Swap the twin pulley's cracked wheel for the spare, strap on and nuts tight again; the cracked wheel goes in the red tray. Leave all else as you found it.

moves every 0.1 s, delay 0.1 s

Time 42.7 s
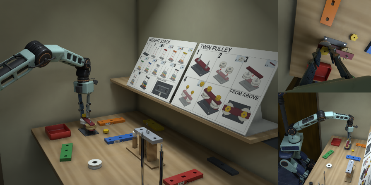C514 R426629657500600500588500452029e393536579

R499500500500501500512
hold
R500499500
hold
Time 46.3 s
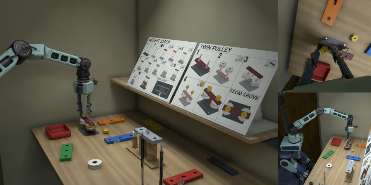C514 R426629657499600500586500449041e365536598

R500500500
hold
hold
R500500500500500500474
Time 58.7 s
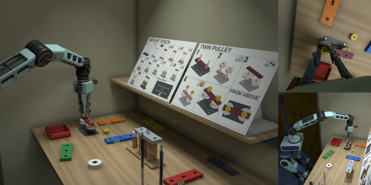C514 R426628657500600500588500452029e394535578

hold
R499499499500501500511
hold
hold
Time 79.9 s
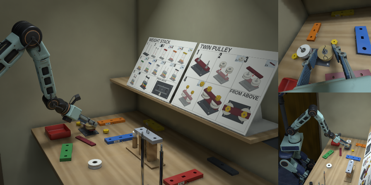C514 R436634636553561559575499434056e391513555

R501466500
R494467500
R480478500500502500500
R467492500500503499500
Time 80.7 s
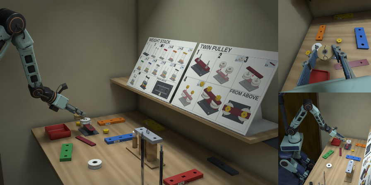C514 R417623635555561557572500431056e376503556

R457515500500502500500
R457515499500502500500
R457515500500502501500
R465512500499502501500
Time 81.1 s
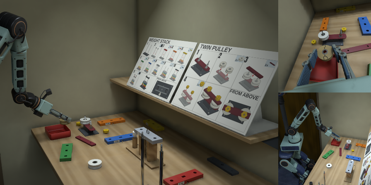C514 R397630635557560556570500428056e373507567

R483506500
R496502500500500500500
hold
hold
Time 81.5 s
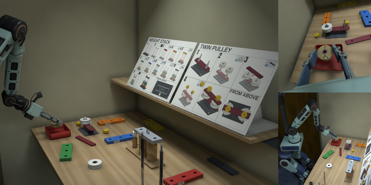C514 R390632635558561554569500427056e372509570

R502505502
R503510504
R502512504
R500513501
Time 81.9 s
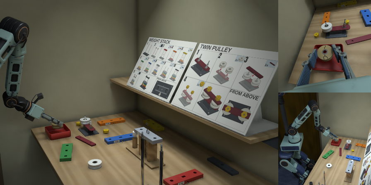C514 R391635636558561554569500427056e374512573

R500517500
R500519500
R500516500
R499510500
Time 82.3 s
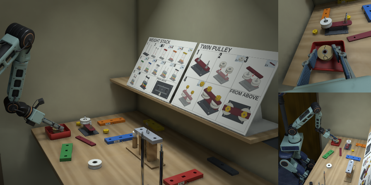C514 R391643636558561554569500427056e378519578

R500505499
hold
R500503499500500501500
hold
R500500500500500500500
hold
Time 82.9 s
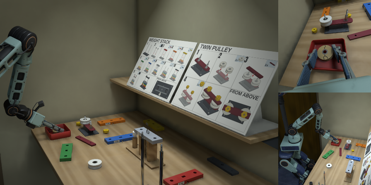C514 R391644636558560555569500427056e378520579

hold
hold
R500500500500500500510
R500500500500500500508
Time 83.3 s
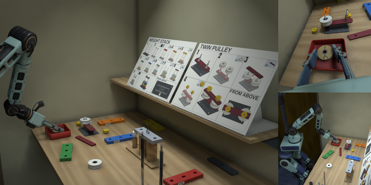C514 R391644636558560555569500427056e378520579

hold
hold
hold
R500496500500500501500
R500490499
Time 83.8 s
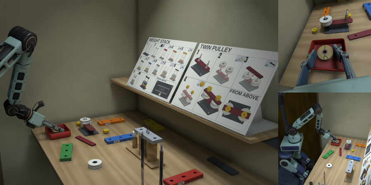C514 R391644636558560555569500427064e378519578

R500480499
R501474499
R515480488500505500500
R532494473500511500500
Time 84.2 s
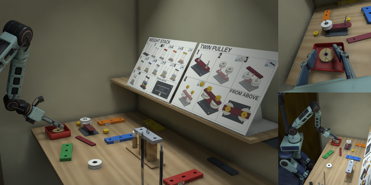C514 R391636636557561555569500427064e375512573

R541501464500514500500
R541502461500515500500
R539502460500515500500
R538502459499515500500
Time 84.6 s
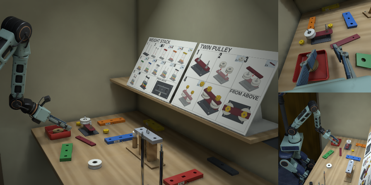C514 R409635620568561541551501414064e379509564

R536502458499515500500
R534502456500516500500
R532502455500516499500
R531502454500515499500
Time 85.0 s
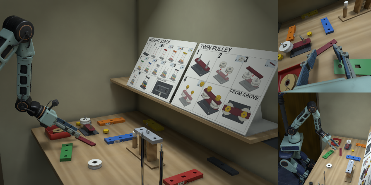C514 R425636601575561524530501405064e384509559

R529502452499515500500
R528502451499515500500
R526502450500515500500
R524502450500515500500
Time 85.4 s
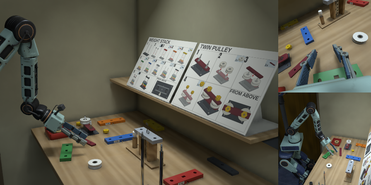C514 R437636582579561509511500401064e387508554

R522501449500515500500
R521501448500515500500
R519502448500515500500
R517502449499514500500
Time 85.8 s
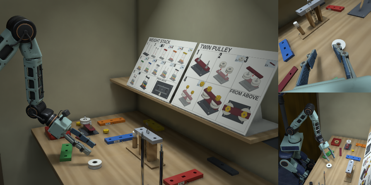C514 R447637560578561491489501401064e390508546

R511501465499509500500
hold
R500500499
hold
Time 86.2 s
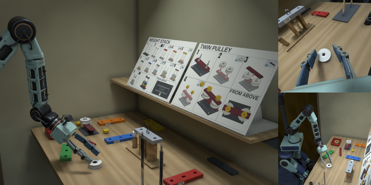C514 R452638545576561481475500403064e392508541

R500500501500500500512
R502502504
R504506507500501500500
R503511506e513512502
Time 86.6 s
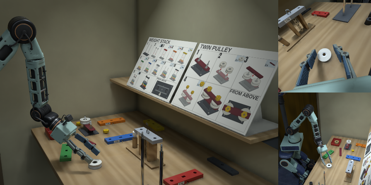C514 R452638546577561480475500403075e393510543

R502515503e519516496
R501515501e519517494
R500512501e515514494
R500507500
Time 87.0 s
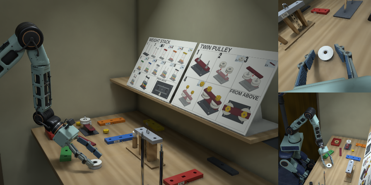C514 R453644547576561480474500403076e401516541

hold
hold
hold
R500500501500500500470
hold
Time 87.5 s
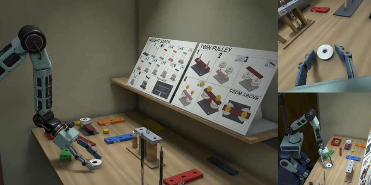C514 R453645547576561480474500403076e402517541

hold
hold
hold
hold
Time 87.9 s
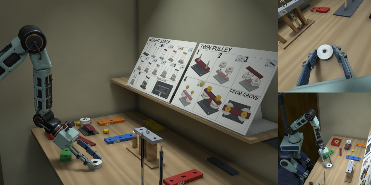C514 R453645547576561480474500403057e402517541

R499497500
R499489500e495492488
R498482508500497500500e492488485
R495481528500490500500e487486496
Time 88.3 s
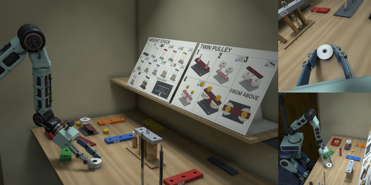C514 R453642548576561480475500403057e399514537

R492483546500485499500
R491484553500483499500
R491484553500482500500
R490484553500482500500
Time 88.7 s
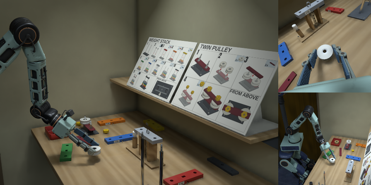C514 R450636564579561495493500400057e394510540

R490484552500483500500
R490483553501483500500
R490483552501483500500
R490483553500482500500
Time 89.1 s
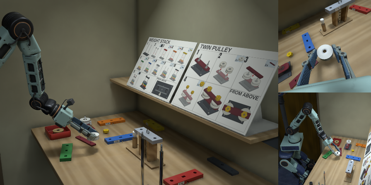C514 R445628591577561518523500403057e386504543

R490484553500482500500
R490484552501483500500
R490484551501483500500
R490483553500482500500
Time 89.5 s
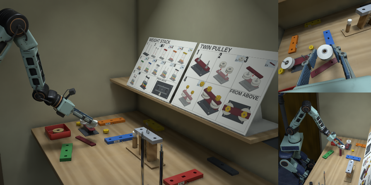C514 R440621614570561537547500412057e382502544

R490492550500481500500
R492512541501479500500
R494523529501480500500
R497516513
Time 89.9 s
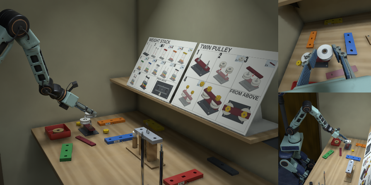C514 R437619632558561553568499427057e386504545

R499505502501497500500
hold
hold
R500505499500500501500
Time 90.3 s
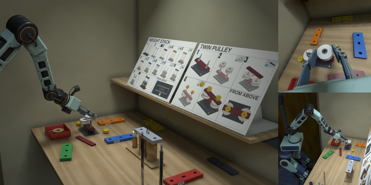C514 R436624636553561560575500434057e392509544

R500511499
R501514499
R500514500
R500509500
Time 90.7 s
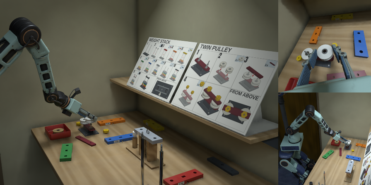C514 R436628635552561560575500434057e396513545

hold
hold
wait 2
R500501500
R500502499
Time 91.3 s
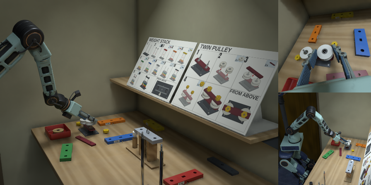C514 R436630635552561560575500434057e397514546

R500504499
R500505500
R500506500
R500505500
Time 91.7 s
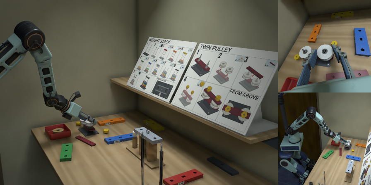C514 R436632635552561560575500434057e398515546

R499505500
R499505500
R500505500
R500505500
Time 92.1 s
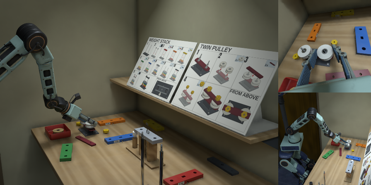C514 R436634635552561560575500434057e400517547

R500506500
hold
R500502499
hold
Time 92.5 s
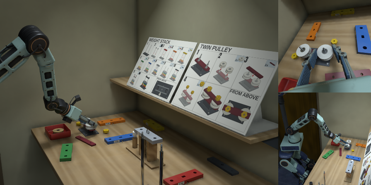C514 R436636635552561560575500434057e401518547

hold
R500500500500500500500
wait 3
R500500500500500500511
hold
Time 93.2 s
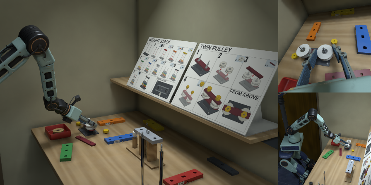C514 R436636635552561560575500434057e401519547

hold
hold
R499497499
R495489494499500500500
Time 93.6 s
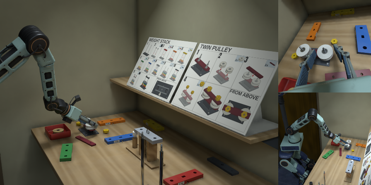C514 R436636635552561560575500434068e400518547

R493484491496499503500
R496485490489497509500
R499490491484494513500
R498497490482489514500
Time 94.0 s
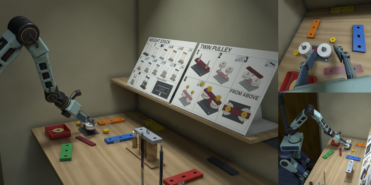C514 R434630631545571554577500436068e393510545

R498503487482483513500
R498507484482476511500
R499510481481469508500e499507519
R498512480480463505500e511514515
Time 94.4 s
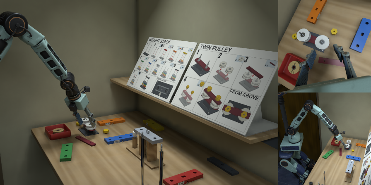C514 R433632625516590541593500463068e380503553

R499512480480458502500e515518515
R499512481480453499500e513518516
R499511482482452496500e509516515
R499510484484452494500
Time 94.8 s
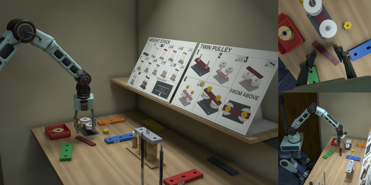C514 R433637616496599512593499537068e386512561

R500508487488459493500
R500505493494477496500
hold
R500500500
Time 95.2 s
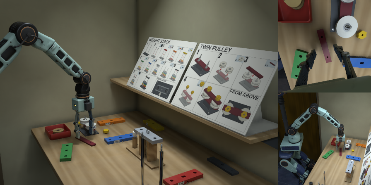C514 R433639612500600500572500570068e385513564

hold
hold
R501509500500501500474
R501517500
R501518500
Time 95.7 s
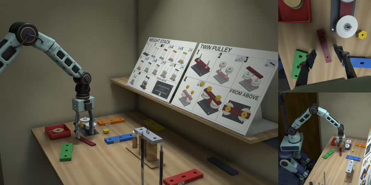C514 R433642612499600500572501569065e387515565

R500513500500500499500
R500506500
hold
R500500500
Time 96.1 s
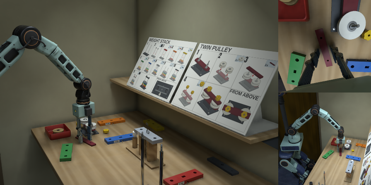C514 R433646612500600500573500569042e387517566

hold
R500500500500500500472
hold
hold
hold
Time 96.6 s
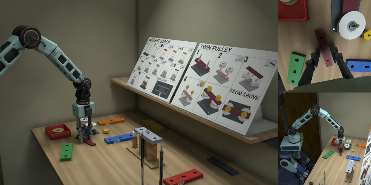C514 R433646612500600500573500569035e387517566

hold
hold
R500499500
R500491501
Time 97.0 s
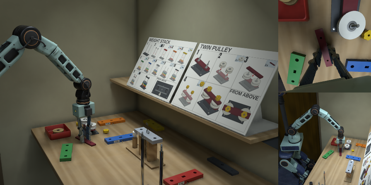C514 R433646612500600500573500569025e387517566

R500480501
R500464504500504500500
R499453509500507500500
R499455522500509500500
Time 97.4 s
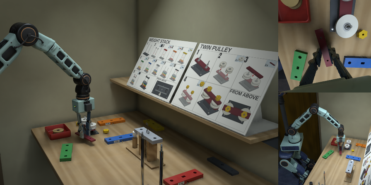C514 R433638613500600500574500567025e384513564

R499465535500510500500
R498481547500509501500
R497492553500508500500
R497499554500508500500
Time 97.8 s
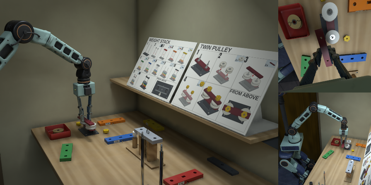C514 R432622630500600500584501555025e380516573

R498501550501507500500
R499505532e505520516
R500507510501501499500e504507504
R501504500
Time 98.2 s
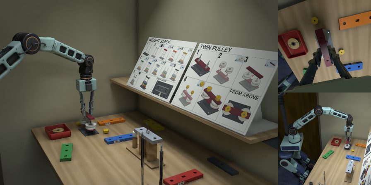C514 R431624647499600499588501548025e381525581

hold
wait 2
R500499499
R500500499
R500502499
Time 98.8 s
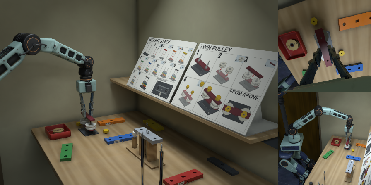C514 R432625647500600500588500548025e382525581

R500503499500499500500
R500504500
R500504500
R500504500
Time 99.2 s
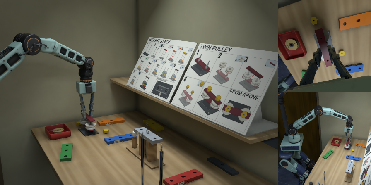C514 R432627647500600500587500549025e382526581

R500504500
R500504500
R500504500
R500504500
